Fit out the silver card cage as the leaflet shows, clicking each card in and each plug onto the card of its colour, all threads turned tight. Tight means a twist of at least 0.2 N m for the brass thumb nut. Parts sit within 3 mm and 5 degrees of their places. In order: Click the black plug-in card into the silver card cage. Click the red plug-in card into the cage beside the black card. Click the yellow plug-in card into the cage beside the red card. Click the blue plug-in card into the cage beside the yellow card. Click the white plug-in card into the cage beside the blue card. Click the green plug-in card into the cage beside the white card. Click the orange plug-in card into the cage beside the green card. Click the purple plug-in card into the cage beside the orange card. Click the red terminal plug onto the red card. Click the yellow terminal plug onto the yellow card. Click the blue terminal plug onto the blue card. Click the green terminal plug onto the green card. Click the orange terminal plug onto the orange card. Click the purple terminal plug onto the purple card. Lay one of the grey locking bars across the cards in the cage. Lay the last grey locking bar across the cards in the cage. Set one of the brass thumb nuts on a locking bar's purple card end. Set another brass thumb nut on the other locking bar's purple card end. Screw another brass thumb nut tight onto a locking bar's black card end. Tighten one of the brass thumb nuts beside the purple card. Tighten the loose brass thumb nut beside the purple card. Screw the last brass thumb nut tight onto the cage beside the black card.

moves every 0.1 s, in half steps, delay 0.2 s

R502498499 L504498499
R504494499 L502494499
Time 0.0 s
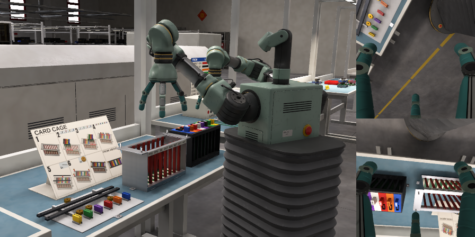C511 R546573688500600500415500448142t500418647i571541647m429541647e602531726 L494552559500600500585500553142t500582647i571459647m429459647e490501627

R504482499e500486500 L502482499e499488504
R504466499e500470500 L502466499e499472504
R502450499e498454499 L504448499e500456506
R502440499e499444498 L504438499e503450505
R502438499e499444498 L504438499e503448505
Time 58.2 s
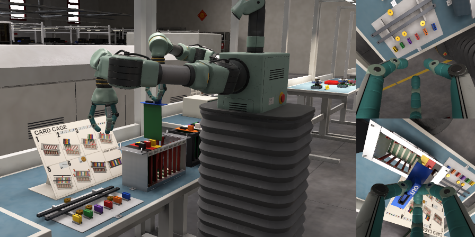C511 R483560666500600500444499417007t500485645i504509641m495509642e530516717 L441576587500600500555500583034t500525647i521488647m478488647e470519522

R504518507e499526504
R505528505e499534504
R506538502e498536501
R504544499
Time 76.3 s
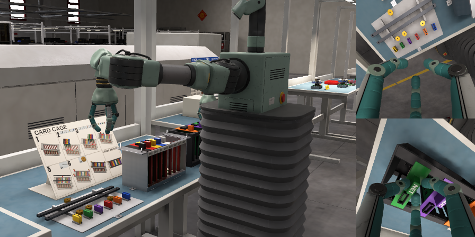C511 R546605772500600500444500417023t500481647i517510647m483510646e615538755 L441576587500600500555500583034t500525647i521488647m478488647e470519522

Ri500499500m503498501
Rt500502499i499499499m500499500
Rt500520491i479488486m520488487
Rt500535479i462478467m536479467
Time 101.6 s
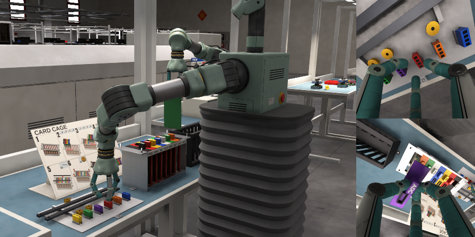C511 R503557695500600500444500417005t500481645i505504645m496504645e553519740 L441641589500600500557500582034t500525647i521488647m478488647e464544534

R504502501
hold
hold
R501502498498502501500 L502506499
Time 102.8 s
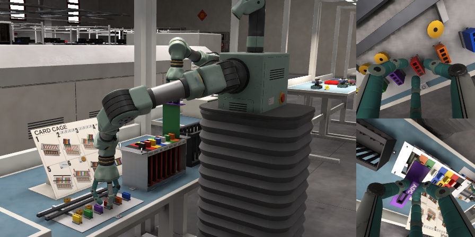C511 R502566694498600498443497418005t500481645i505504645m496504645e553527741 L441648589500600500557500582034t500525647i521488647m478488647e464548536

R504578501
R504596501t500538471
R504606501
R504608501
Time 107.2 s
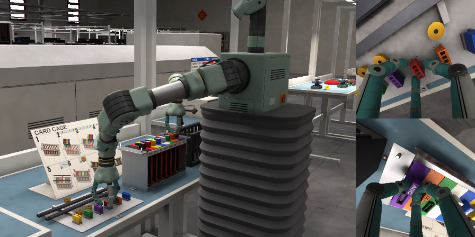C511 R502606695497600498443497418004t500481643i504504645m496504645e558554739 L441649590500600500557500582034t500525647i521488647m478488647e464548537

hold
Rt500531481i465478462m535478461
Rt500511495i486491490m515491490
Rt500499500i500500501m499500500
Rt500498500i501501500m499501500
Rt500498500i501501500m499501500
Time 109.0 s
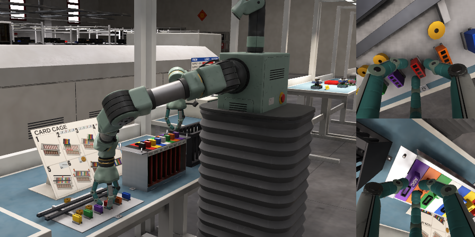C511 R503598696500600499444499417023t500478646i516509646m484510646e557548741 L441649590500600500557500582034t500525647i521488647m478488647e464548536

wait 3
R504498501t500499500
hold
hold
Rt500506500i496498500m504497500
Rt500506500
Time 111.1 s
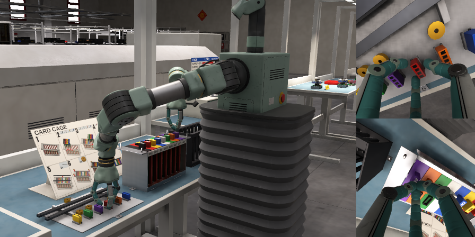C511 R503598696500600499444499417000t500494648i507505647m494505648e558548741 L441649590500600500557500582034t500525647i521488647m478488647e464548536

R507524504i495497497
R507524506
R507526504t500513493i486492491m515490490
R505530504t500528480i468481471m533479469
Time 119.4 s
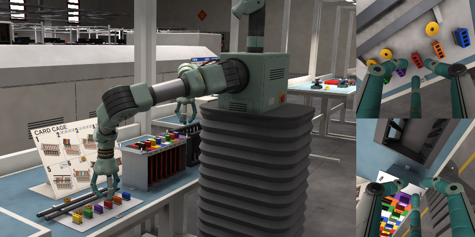C511 R516594719500600500590500456030t500477647i520512646m480511647e579528753 L441641590501600500556499583034t500525647i521488647m478488647e464544534

R536494558500378500500
R536494558500378500500
R536494558500376500500
R536496558500376500500
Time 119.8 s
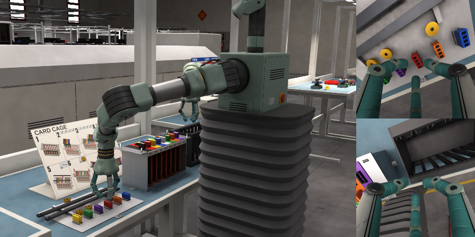C511 R523594730500600500595500532030t500477647i520512646m480511647e589522755 L442641590501600500556499583034t500525647i521488647m478488647e464544534

R536494558499378502500
R536494558499378502500
R538494558502378501500
R536496558502376501500
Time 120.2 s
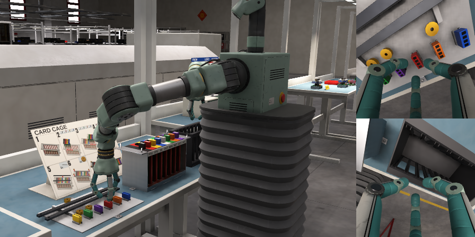C511 R529593741500600500545500589030t500477647i520512646m480511647e598519756 L442641590501600500556499583034t500525647i521488647m478488647e464544534

R536496558502378501500
R536494558500376500500
R536494558500378500500
R535494553500384500500
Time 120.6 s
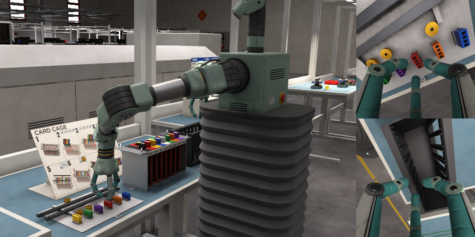C511 R535593752499600500469500595030t500477647i520512646m480511647e605517756 L442641590501600500556499583034t500525647i521488647m478488647e464544534

R523496536502420501500
hold
hold
hold
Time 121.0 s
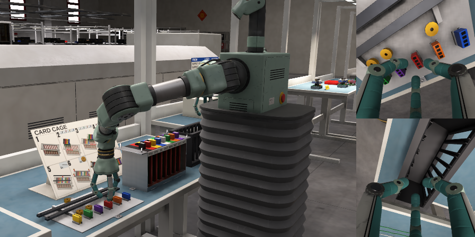C511 R540592760499600500419499558030t500477647i520512646m480511647e610516756 L442641590501600500556499583034t500525647i521488647m478488647e464544534

hold
hold
hold
hold
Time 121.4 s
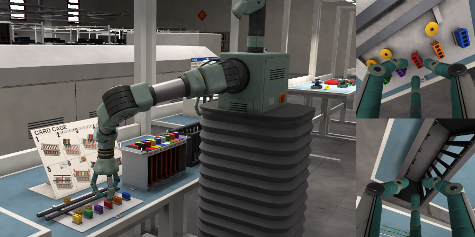C511 R540592761499600500418499557030t500477647i520512646m480511647e610516756 L442641590501600500556499583034t500525647i521488647m478488647e464544534

R501498496
hold
hold
R502496499
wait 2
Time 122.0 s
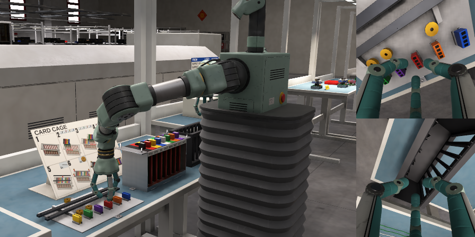C511 R540592760499600500418499557030t500477647i520512646m480511647e609516756 L442641590501600500556499583034t500525647i521488647m478488647e464544534

L502504499501502502500
L502512499
L502524499
L501530498
L500528500
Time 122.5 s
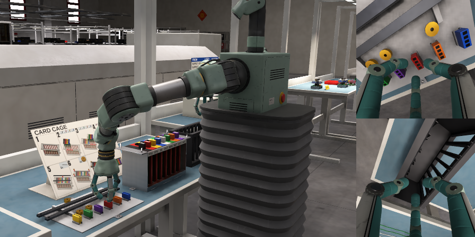C511 R540592760499600500418499557030t500477647i520512646m480511647e610516756 L442643590500600501557499582034t500525647i521488647m478488647e464545534

L502522501
L502514501
L502508499
L502504499
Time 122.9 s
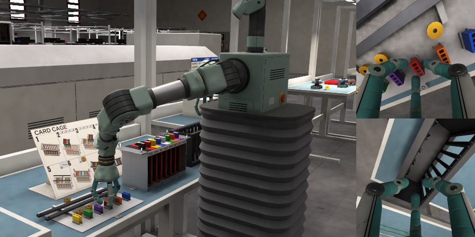C511 R540592760499600500418499557030t500477647i520512646m480511647e610516756 L441648590500600501557499582034t500525647i521488647m478488647e464548536

hold
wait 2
Lt500496500i496502500m504502500
Lt500495500m505502500
Lt500495500i495503500m505502500
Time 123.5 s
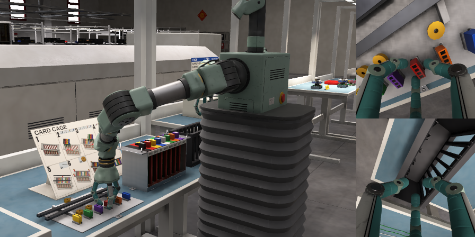C511 R540592760499600500418499557030t500477647i520512646m480511647e610516756 L442649590500600501557499582034t500525647i521488647m478488647e464548536

Lt500495500i495503500m505503500
Lt500495500i495503500m505503500
Lt500495500i495503500m505503500
Lt500500499i500500499m505503500
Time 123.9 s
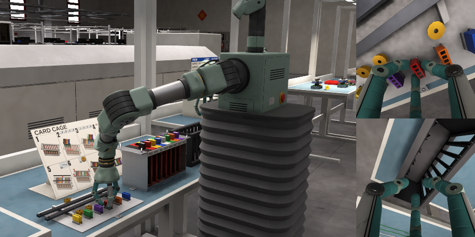C511 R540592760499600500418499557030t500477647i520512646m480511647e610516756 L442649590500600501557499582022t500519647i516491647m484490647e464548536

Lt500501499m506504499
Lm506504499
Lt500493498i493505497m506505496
Lt500483493i482511490m515510489
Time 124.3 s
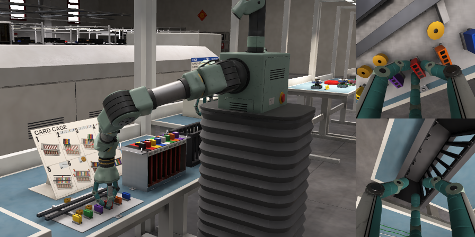C511 R540592760499600500418499557030t500477647i520512646m480511647e609516756 L442649590500600501557499582018t500520647i515491646m489492648e464548536

Lt500476488i474516483m524515481
Lt500475486i476516482m525517479
Lm521516482
L501496498
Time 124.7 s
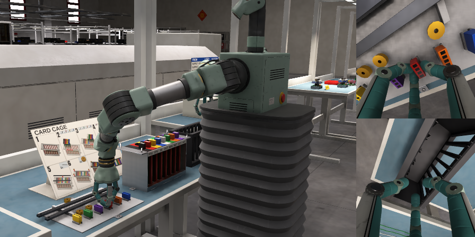C511 R540592760499600500418499557030t500477647i520512646m480511647e609516756 L442649590500600501557499582007t500517647i506493643m495493644e464548536

L501492498
L501484498
L502462501
L504438501
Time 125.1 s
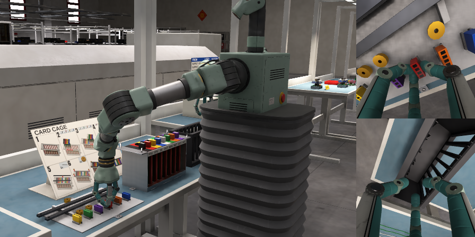C511 R540592760499600500418499557030t500477647i520512646m480511647e610516756 L441648590500600501557499582007t500517646i506493643m495493644e464548536

L507416510
L512406522
L517396534
L523390544
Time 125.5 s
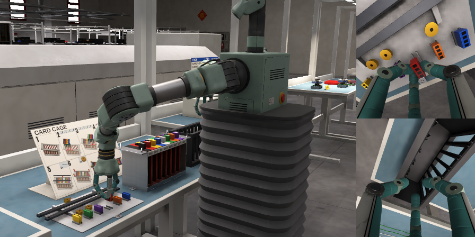C511 R540592760499600500418499557030t500477647i520512646m480511647e610516756 L442637591500600501557499582007t500517646i506493643m495493644e464542532

L526388547501500498500
L525390551
L526398555
L526410561501500498500e476462547
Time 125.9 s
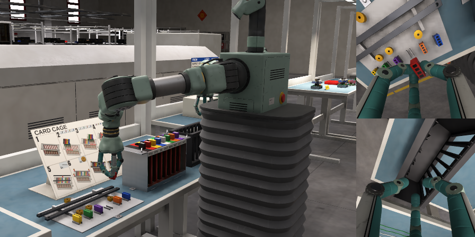C511 R540592760499600500418499557030t500477647i520512646m480511647e609516756 L446615600500600501557499582007t500517646i506493643m495493644e463534533

L527424572e472464556
L527438580
L529456589501500498500
L530466598
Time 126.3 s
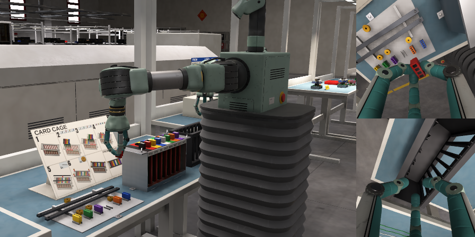C511 R540592760499600500418499557030t500477647i520512646m480511647e609516756 L451600613501600501557498582007t500517646i506493643m495493644e459528543

L530482608502500499500
L532492615502500499500
L531500617
L533500618
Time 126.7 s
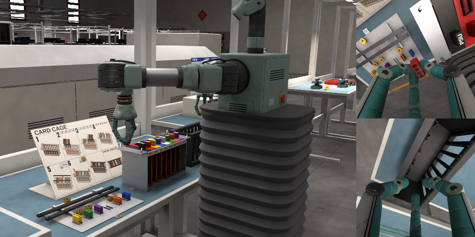C511 R540592760499600500418499557030t500477647i520512646m480511647e610516756 L456596632502600502557497582007t500517646i506493643m495493644e454526561

L531500617502500499500
L531500611
L521500572
L510498532
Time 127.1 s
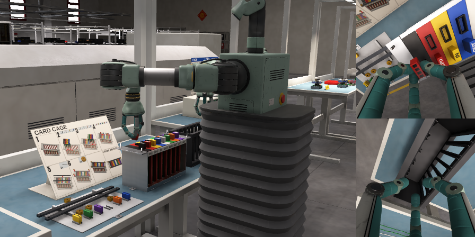C511 R540592761499600500418499557030t500477647i520512646m480511647e610516756 L462597654503600502557497582007t500517646i506493643m495493644e453528583

L501498502
R500496494500498500500
hold
hold
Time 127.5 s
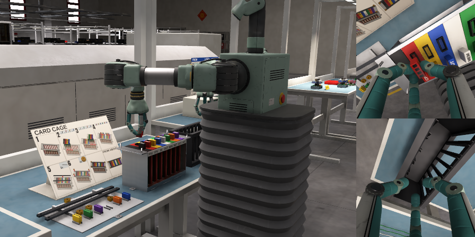C511 R540592761499600500418499557030t500477647i520512646m480511647e610516756 L463597659503600503557496582007t500517646i506493643m495493644e453528587

hold
hold
L501498496
L500498494
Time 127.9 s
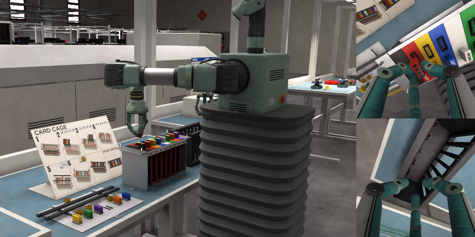C511 R540592760499600500418499557030t500477647i520512646m480511647e610516756 L463597659503600503557496582007t500517646i506493643m495493644e453528587

hold
hold
hold
hold
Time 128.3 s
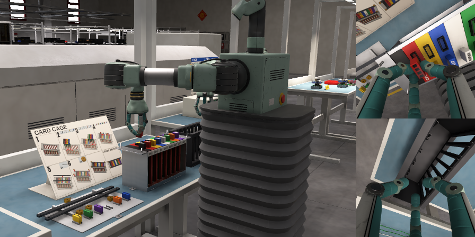C511 R540592760499600500417499556030t500477647i520512646m480511647e610516756 L463597658503600503557496582007t500517646i506493643m495493644e453528587

L502512494500498500500
L503526490500496500500
L503532488
L502528492
L501522496
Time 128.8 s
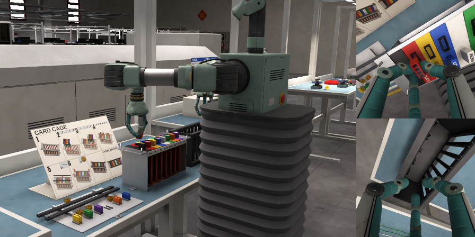C511 R540592760499600500417499556030t500477647i520512646m480511647e610516756 L463600658503600503556496583007t500517646i506493643m495493644e453531586

L501520498
L501520498
L501528496i480515484
L501536496t500477487
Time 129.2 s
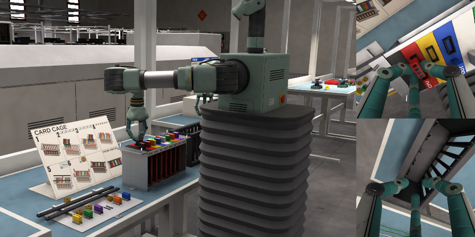C511 R540592760499600500417499556030t500477647i520512646m480511647e610516756 L463604658503600503555496583007t500517646i506493643m495493644e453533586

L501540496
L499534496
L500530494
L500514494498500499500
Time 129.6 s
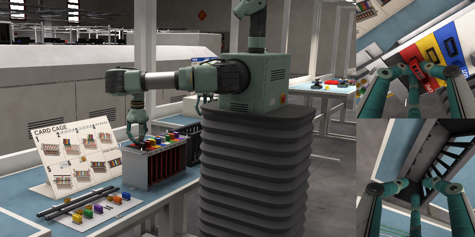C511 R541592760499600500417499556030t500477647i520512646m480511647e609516756 L464606658502600504555495583007t500516645i506492643m496492644e454535586

L500500494
L500498494
hold
hold
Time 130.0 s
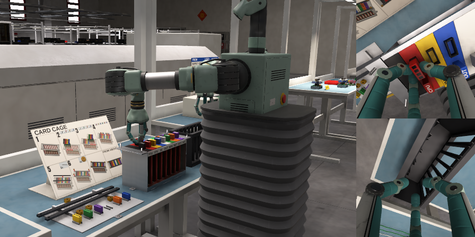C511 R540593761499600500417500556030t500477647i520512646m480511647e609516756 L464606658502600504555496583007t500516645i506492643m496492644e454534586

hold
Li480516483
L499500496t500483491i485512488m516513487
Lt500494498i494504497m506505497
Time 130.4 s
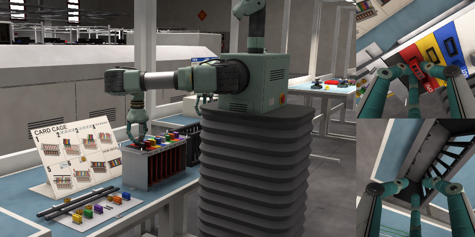C511 R540592760499600500418499557030t500477647i520512646m480511647e610516756 L464606658502600503555496583009t500517646i506492644m495492644e453534586

Lt500501500i501500500m499500500
Lt500502500i502499500m498499500
Lt500503500i503499500m497499500
Lt500503500i503498500m497498500
Lt500507500i510496501m489496501
Lt500507500i511497502m488497502
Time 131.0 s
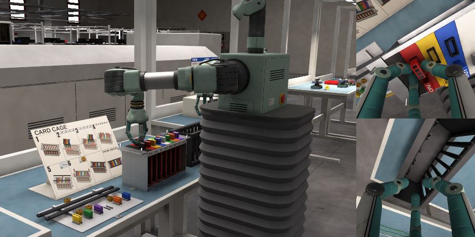C511 R540592760499600500417499556030t500477647i520512646m480511647e610516756 L463606657502600503555496583016t500521646i509490644m492490645e454534586

Lt500504500i510498502m487497502
Lt500500501m486497503
L506492493t500498500m485496503
L507462491m484496503
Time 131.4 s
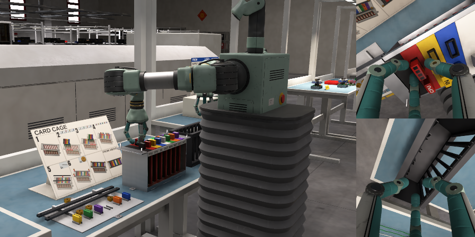C511 R540593761499600500417499557030t500477647i520512646m480511647e610516756 L463606658502600503555496583028t500526647i520488646m486490644e454534586

L504432485i501500501m484495504
L490432456m494497501
L479458419m503500500
L473484389m506501499
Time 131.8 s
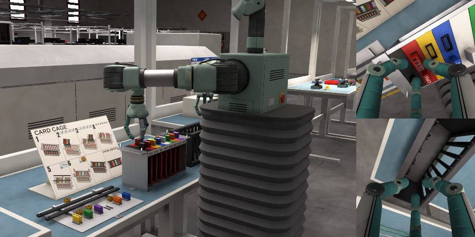C511 R541592760499600500417499557030t500477647i520512646m480511647e610516756 L462596653502600503555496583038t500525646i521488647m472486647e453528583

L468494377498500499500m505502499
L467496374498500501500
L469500375m502501500
L468506377
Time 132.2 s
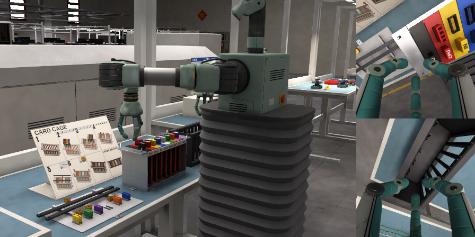C511 R540592760499600500417499556030t500477647i520512646m480511647e610516756 L457595634502600503555497583034t500525646i521488647m477487647e454526562

L465512380
L462520383
L459530389498500501500
L455542394
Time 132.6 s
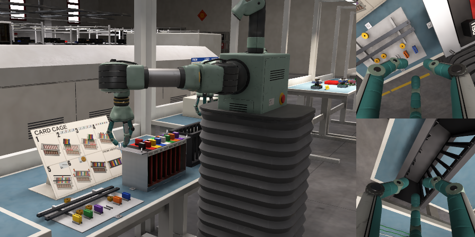C511 R540592760499600500418499557030t500477647i520512646m480511647e610516756 L451598612502600503555497583034t500525646i521488647m478488647e459527541

L454552398498502501500
L451560403
L449566407
L447570408498500501500
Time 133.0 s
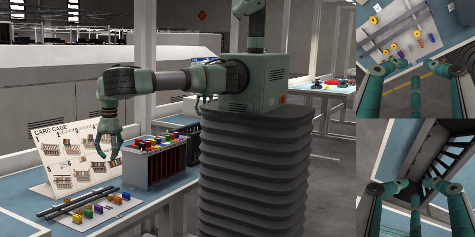C511 R540592760499600500417499556030t500477647i520512646m480511647e609516756 L442607593501600502556498583034t500525646i521488647m478488647e466530528

L447570408
L447570408
L449570409499500502500
L449570409
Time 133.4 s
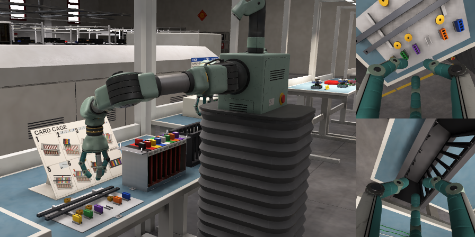C511 R540592760499600500417499556030t500477647i520512646m480511647e609516756 L430622574501600501556499583034t500525646i521488647m478488647e469534523

L450570411499500504500
L461570431
L475566456
L490544478
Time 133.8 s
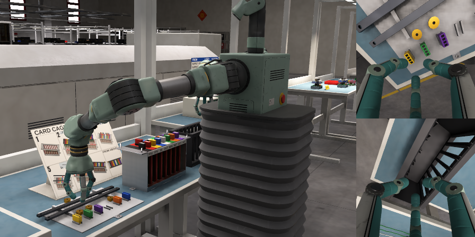C511 R540592760499600500417499556030t500477647i520512646m480511647e609516756 L421636559500600501556499583034t500525646i521488647m478488647e470539523

L496520493
hold
hold
hold
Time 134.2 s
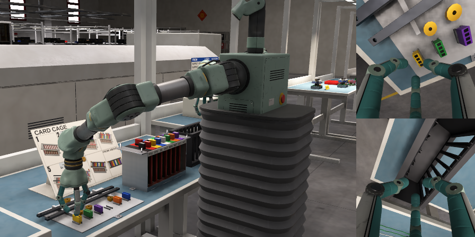C511 R540592760499600500417499556030t500477647i520512646m480511647e609516756 L420641558500600501556500583034t500525646i521488647m478488647e469542524

hold
hold
L504496501
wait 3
L503504503
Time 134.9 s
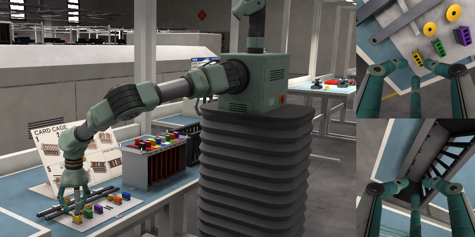C511 R540592760499600500417499556030t500477647i520512646m480511647e609516756 L420641558500600500556500583034t500525646i521488647m478488647e469542524

L502512507501502498500
L502524507
L501528502
L502528501
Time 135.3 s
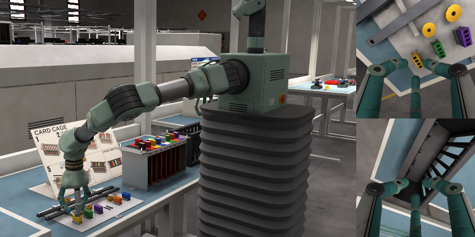C511 R540592760499600500417499556030t500477647i520512646m480511647e609516756 L420644559501600501557499582034t500525646i521488647m478488647e468543526

L502522499
L502514501
L502508499
hold
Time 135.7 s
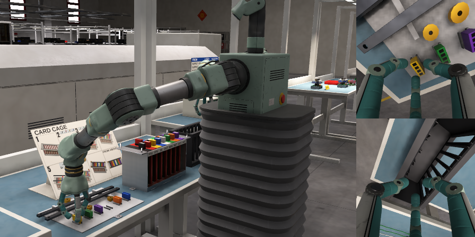C511 R540592760499600500417499556030t500477647i520512646m480511647e609516756 L420648559501600501557499582034t500525646i521488647m478488647e468546528

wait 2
Lt500497501i496503500m504502500
Lt500496501i495503500m505503500
Lt500496500i495503500
Lt500494500i495503500m505503500
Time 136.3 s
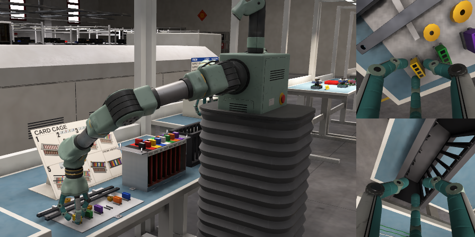C511 R540592760499600500417499556030t500477647i520512646m480511647e609516756 L420649559501600501557499582028t500523647i519489647m481489647e468546528

Lt500494500i495503500m505503500
Li495503500m505503500
Lt500500499i499501499m506503499
Lm506504499
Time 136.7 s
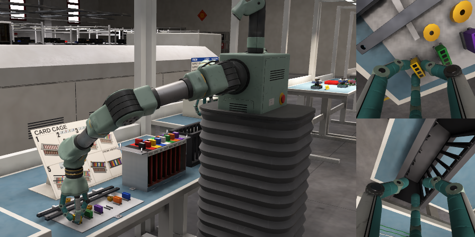C511 R540592760499600500417499556030t500477647i520512646m480511647e609516756 L420648559501600501557499582019t500518648i514491648m485491648e468546528

Lm506504499
Lt500493498i494504497m505504497
L502498501t500484493i483510490m515510490
Lt500476488i474515482m523515481
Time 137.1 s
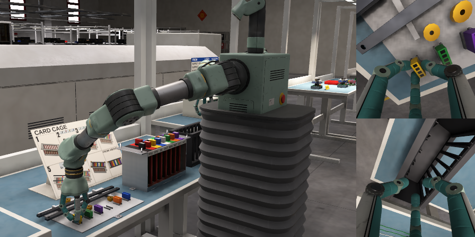C511 R540592760499600500417499556030t500477647i520512646m480511647e609516756 L420648559501600501557499582017t500520647i514492647m489493648e468546528

Lt500475486i476516482m524517480
hold
Li480515483
L502492499
